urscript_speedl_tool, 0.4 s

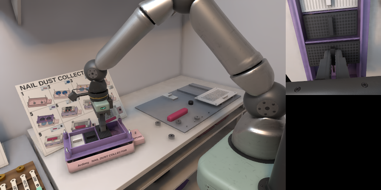R -173 387 614, -2 100 -1, -41 0 91, 7. Base. Camera 492, -2 39 92, 100 5 0

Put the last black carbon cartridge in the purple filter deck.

speedl(in_tool([-0.001, 0.000, 0.023, 0.00, 0.00, 0.00]), a=5)
rq_move(255)
set_base([0.000, 0.000, 0.000])
